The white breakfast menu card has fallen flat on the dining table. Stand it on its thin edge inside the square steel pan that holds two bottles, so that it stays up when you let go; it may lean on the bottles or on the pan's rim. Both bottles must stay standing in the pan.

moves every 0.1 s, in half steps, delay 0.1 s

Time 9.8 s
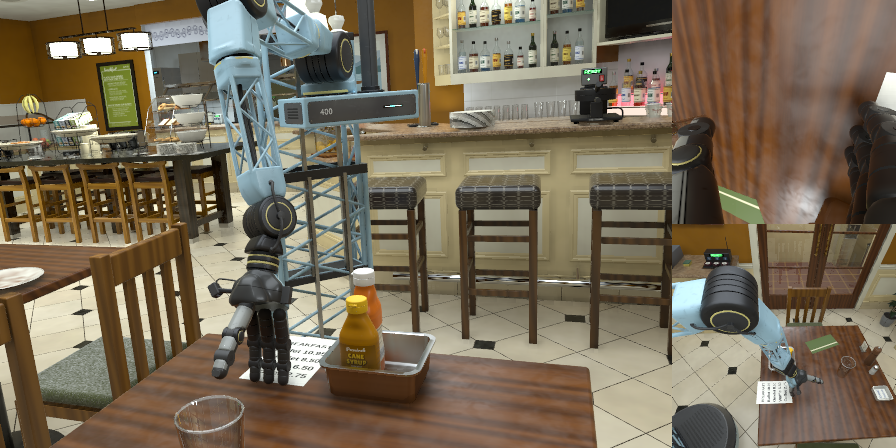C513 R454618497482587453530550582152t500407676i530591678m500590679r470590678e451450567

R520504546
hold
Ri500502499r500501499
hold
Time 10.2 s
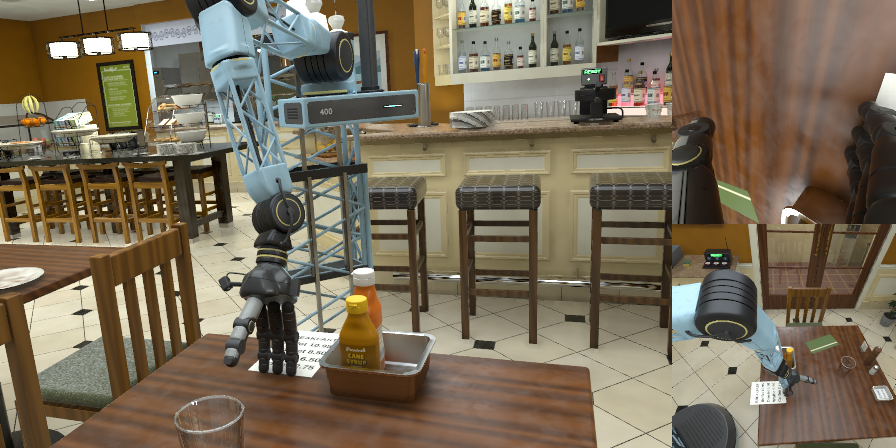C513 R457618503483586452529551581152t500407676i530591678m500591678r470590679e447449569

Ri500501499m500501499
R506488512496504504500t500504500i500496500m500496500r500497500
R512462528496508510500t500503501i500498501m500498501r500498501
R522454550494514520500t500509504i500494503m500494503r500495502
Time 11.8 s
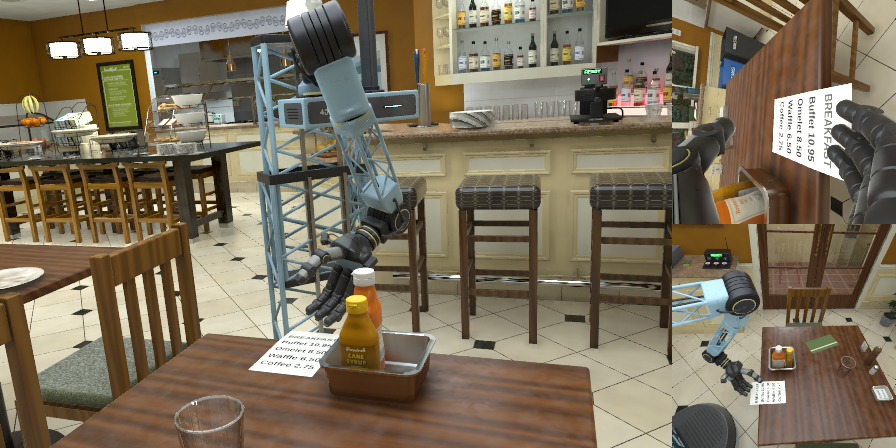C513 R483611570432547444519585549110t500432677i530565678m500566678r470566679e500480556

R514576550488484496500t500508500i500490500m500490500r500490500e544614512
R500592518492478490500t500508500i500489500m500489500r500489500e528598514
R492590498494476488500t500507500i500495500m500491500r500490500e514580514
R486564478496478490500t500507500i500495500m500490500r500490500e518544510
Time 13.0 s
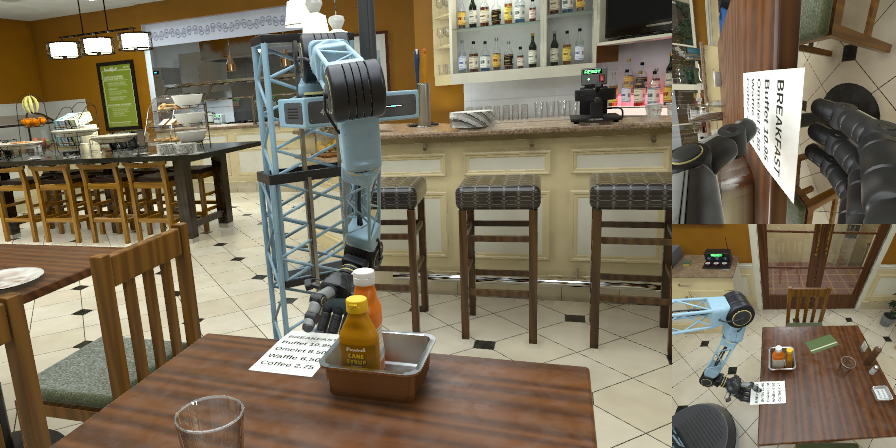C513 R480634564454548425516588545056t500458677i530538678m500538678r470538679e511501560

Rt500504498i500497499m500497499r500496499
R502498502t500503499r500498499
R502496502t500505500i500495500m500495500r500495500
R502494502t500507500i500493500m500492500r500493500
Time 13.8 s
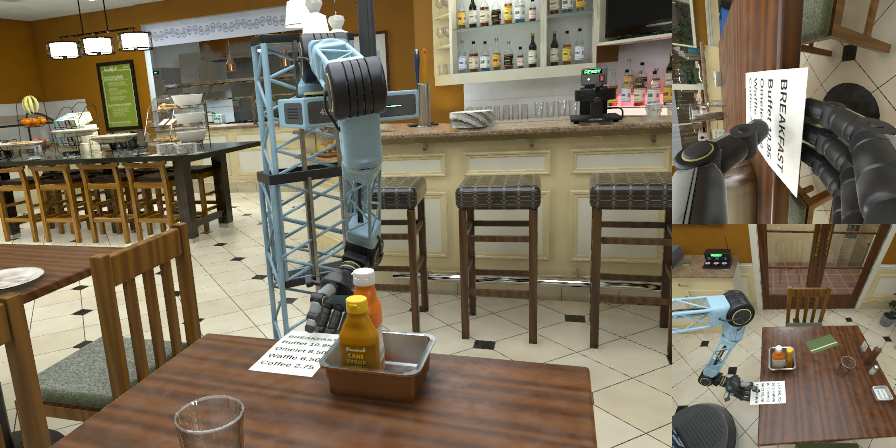C513 R480632565454548425517588545026t500474676i530523678m500523678r470523678e512499559

R502494504t500504499i500499500m500498500r500498500
R502492502t500501500i500499500m500499500r500499500
R502492502t500503500i500496500m500496500r500496500
Rt500504500m500495500r500495500
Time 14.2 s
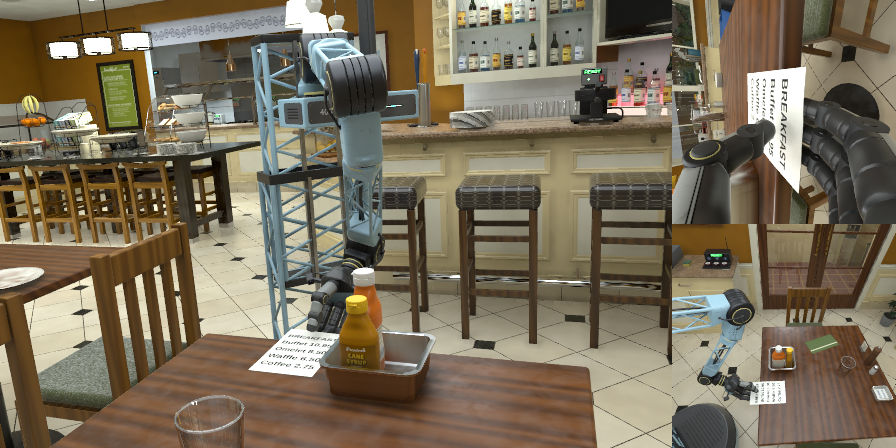C513 R481631566454548425517587545018t500478676i530520678m500519678r470519678e512498559

Rt500505500i500495500m500495500r500495500
Rt500505500i500495500m500495500r500495500
Rt500504500m500495500r500495500
Rt500504500i500495500m500495500r500495500
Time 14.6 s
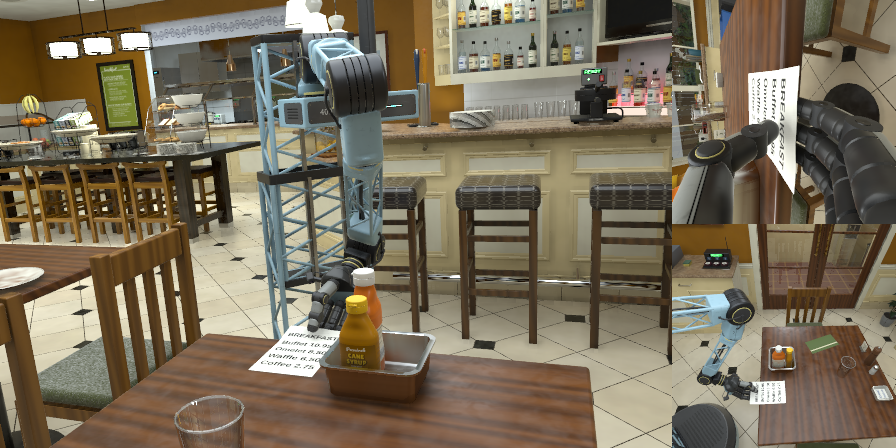C513 R481631566454548425517588545006t500483676i530514678m500513678r470513678e512498559

Rt500505500i500495500m500495500r500495500
Ri500495500m500495500r500495500
Rt500504500i500495500
R498478490502500498500t500501500i500500499m500499500r500499500
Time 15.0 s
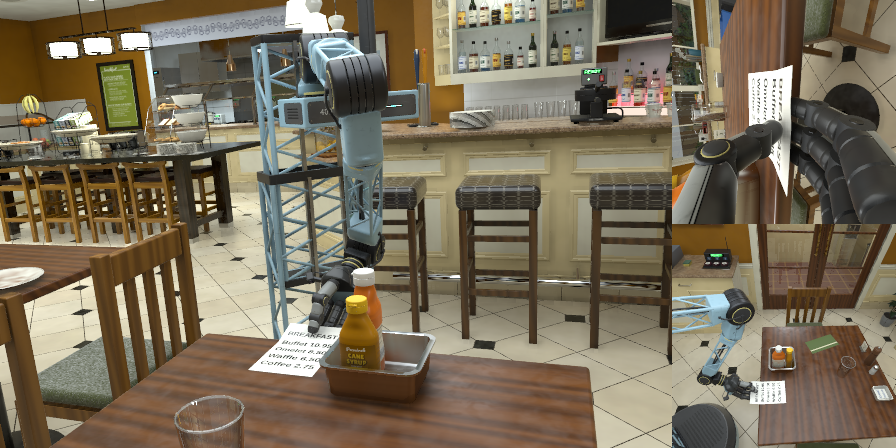C513 R481631566454548425517588545000t500487676i530509678m500509679r470508678e512498559

R498444470506500498500t500503498i500499499m500498499r500499499e488420488
R498424460510498498500t500506497i500498499m500496498r500498498e482384486
R498420458512498496500t500508496i500497499m500495497r500497498e480374490
R500422458514500494500t500507497e452370498
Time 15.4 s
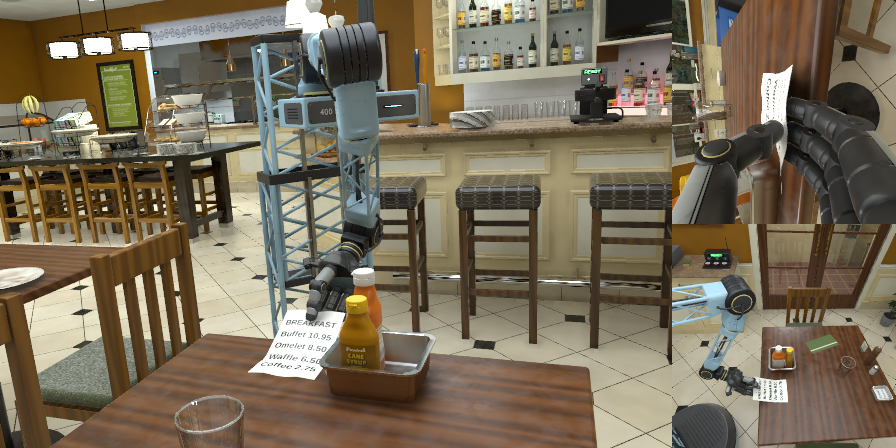C513 R481617559455553428518584551000t500489675i530507677m500509678r470506677e509476557

R500424460516500492500m500495498e410368503
R498426464518500492500r500498499e384370513
R500430466522500492500e382374525
R504436470524500490500e392384537
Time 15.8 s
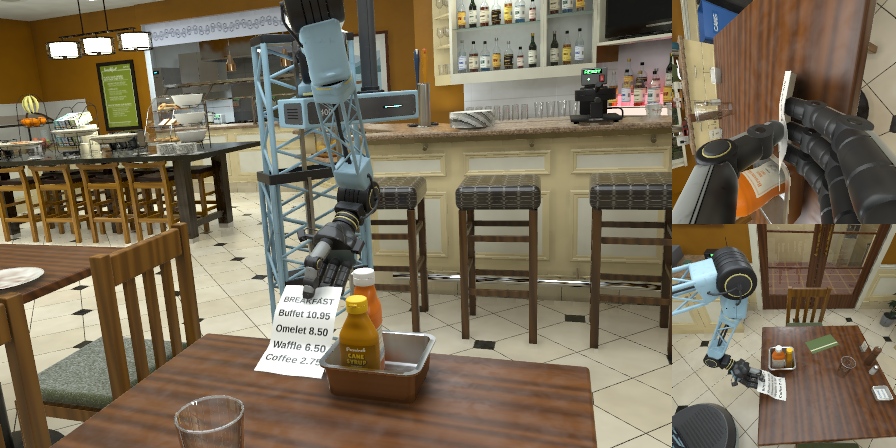C513 R481601551458565437523575562000t500489675i530507677m500509678r470506677e488448560

R504436470524500490500e416384543
R518434476524504490500e464382548
R544430482526510488500e510380550
R568434492524518488500e540392546
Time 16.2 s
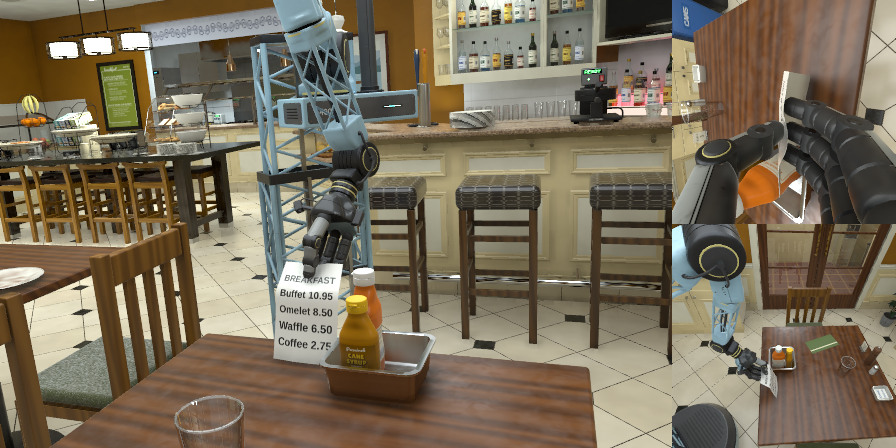C513 R484589547461577449529563572000t500489675i530507677m500509678r470506677e478429567

R584442503520524490500e556418536
R596454511516526492500e562444526
R604460517512528492500e562462518
R608466523510532494500e558478510
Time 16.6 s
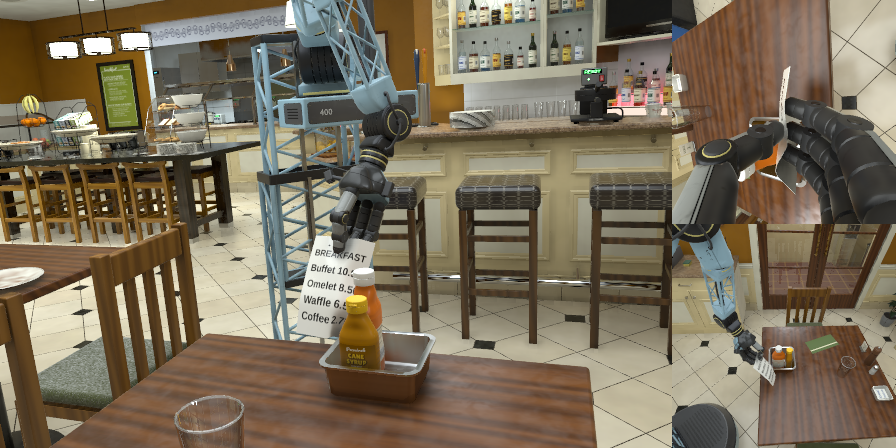C513 R505576549459585468548550572000t500489675i530507677m500509678r470506677e491409576

R608472525508532494500e554492504
R608476527508532496500e550500500
R608478527506532496500e548508498
R606478527504532496500e546512496
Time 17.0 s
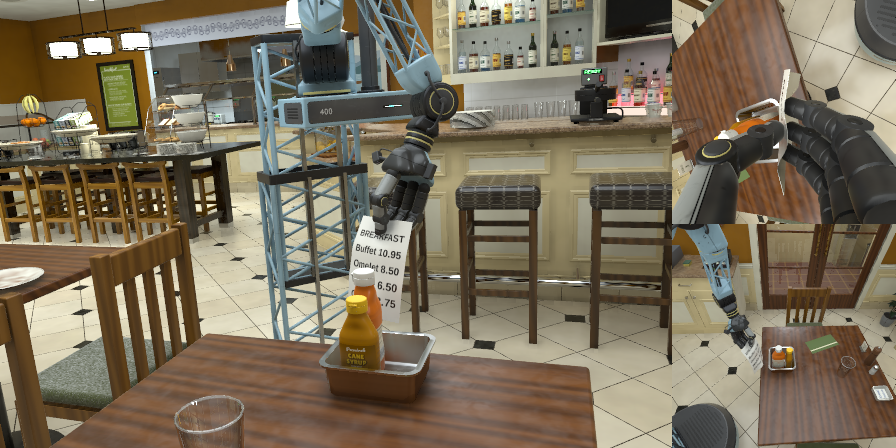C513 R528570555456588482565545561000t500489675i530507677m500509678r470506677e503408577

R602478521504534496500e542516494
R600480507506538496500e534522490
R592480485506544494500e524530484
R574480462504548494500e510530482
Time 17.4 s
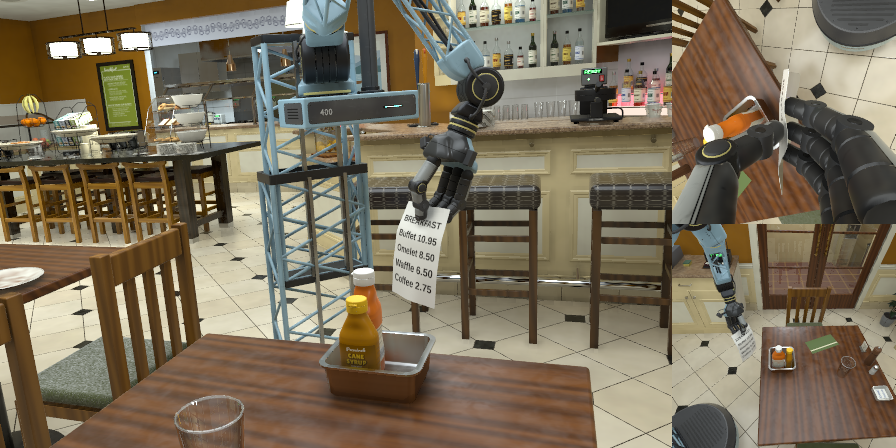C513 R549565556456590497581541541000t500489675i530507677m500509678r470506677e510412575

R538484438504544494500e490532480
R506490422502536494500e476532480
R482496420502528496500e468528482
R470498424500520496500e468526484
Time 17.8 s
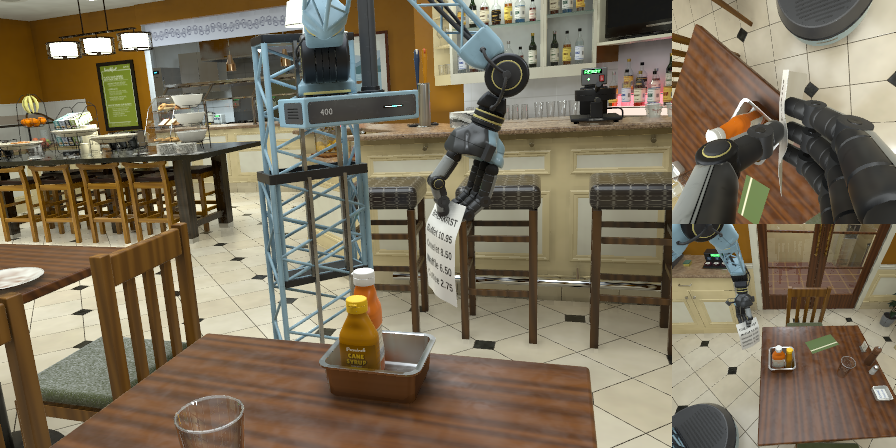C513 R553562541460591510591538518000t500489675i530507677m500509678r470506677e506418571

R466500430500516498500
R462500434500512498500
R462502438500510498500
R460502440498508498500
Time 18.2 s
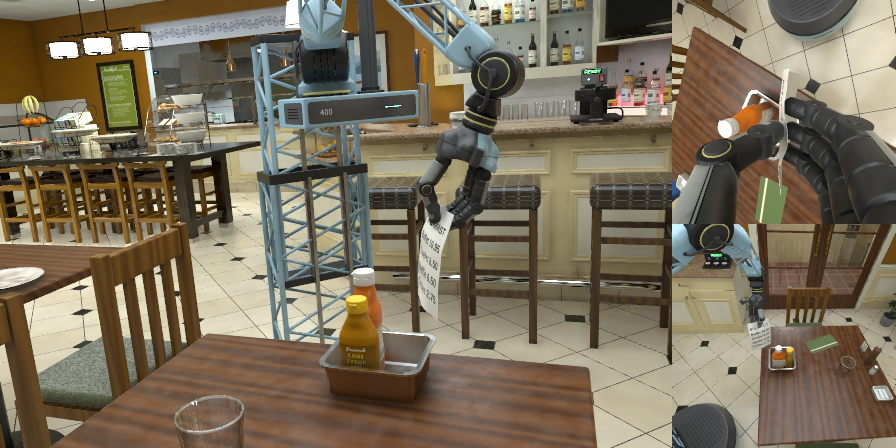C513 R545562527463592515593536508000t500489675i530507677m500509678r470506677e500423568

R460502440498508498500e474522488
R458502440500508498500e474526488
R456504440500508500500e478528488
R460502440498508500500t500505498i500497499m500494497r500499500
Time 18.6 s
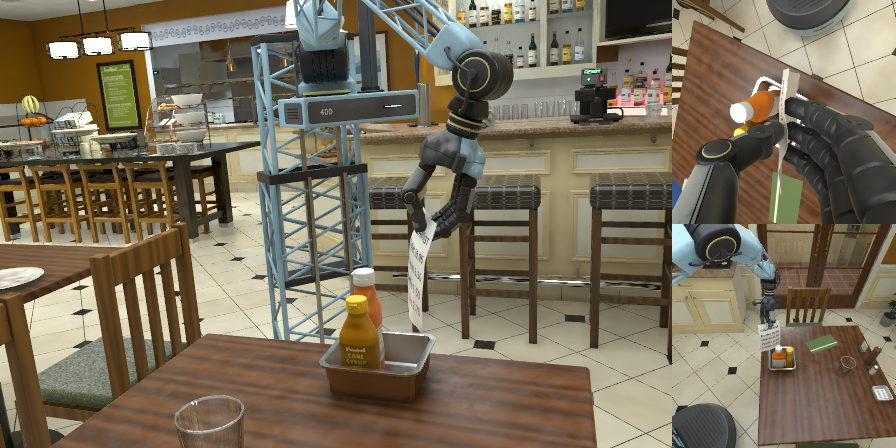C513 R536563513465592517594535502000t500489675i530507677m500509678r470506677e495429566

R460502440498508498500
R462502450498506498500
R478500472498504500500
R496500492
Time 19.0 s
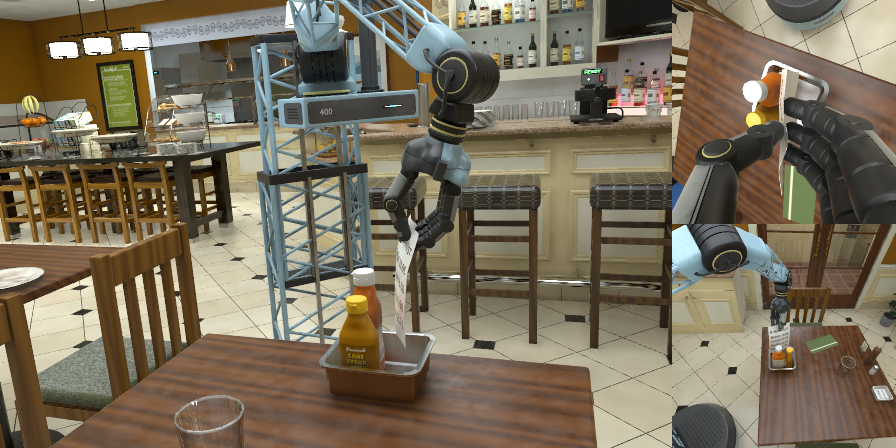C513 R529563503467593519594534497000t500489675i530506677m500509678r470506677e492433564

hold
hold
R496506500494504500500
R496514502488510500500
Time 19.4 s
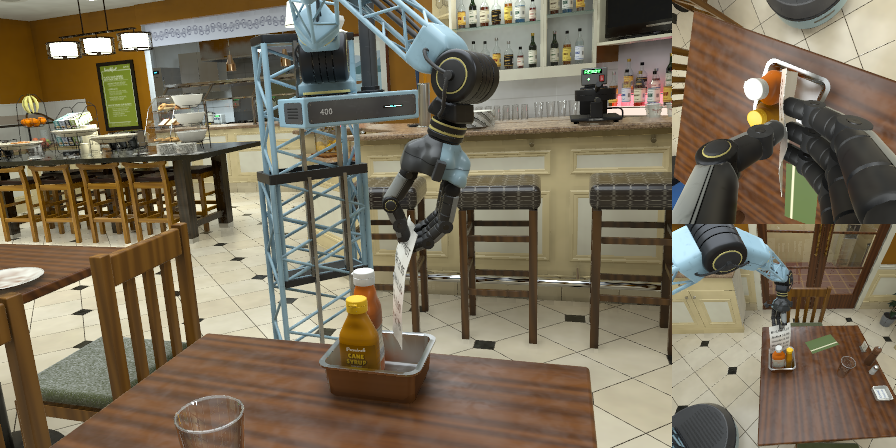C513 R529564503467593517594534495000t500489675i530506677m500509678r470506677e492433564

R498524502488508502500
R498532500492504502500
R500542500498504500500e496526492
R502548498500504498500
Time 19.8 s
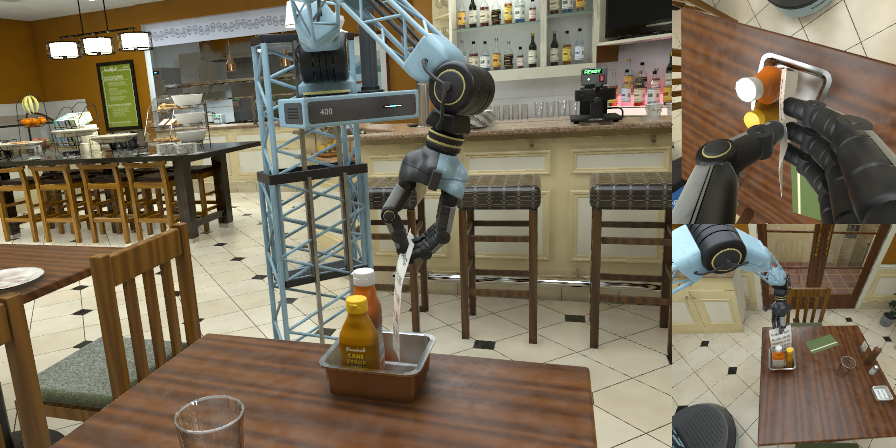C513 R529571503467594513593534489000t500489675i530506677m500509678r470506677e493435563

R502554496500506500500
R504554498500506500500
R502548498498504500500
R496542500498502500500
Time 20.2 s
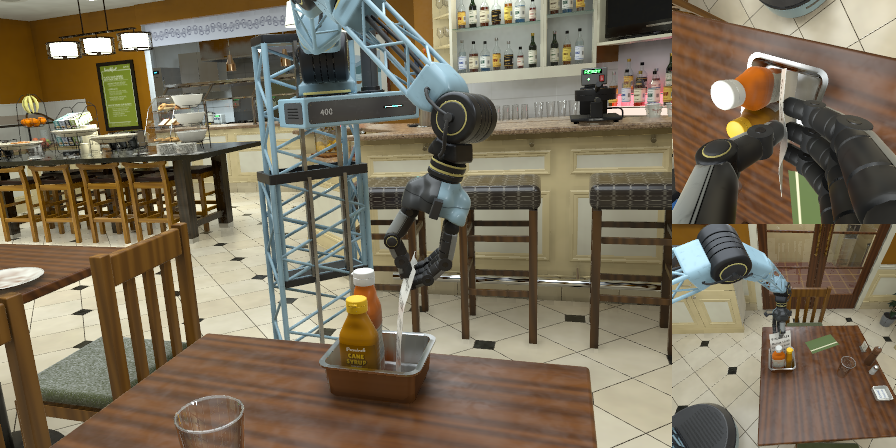C513 R529582502468594515593534485000t500489675i530506677m500509678r470506677e495444560

R494534502500502500500
R492530502500502500500r500497499
R484516500498506500500
R478506500498510500500e478504500
